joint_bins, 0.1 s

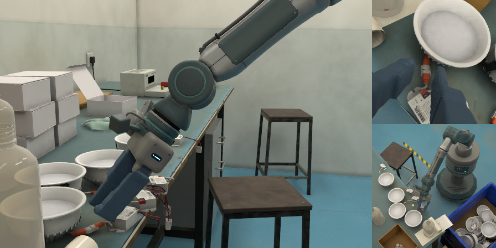R joints 28 41 88 21 13 146, 720 -346 46, 59 -22 -78, -25 -96 8, 28. Torso joints 24. Camera 968 272 325, -55 -81 -21, -83 56 1

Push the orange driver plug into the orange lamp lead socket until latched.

127 131 122 109 137 144 69 128
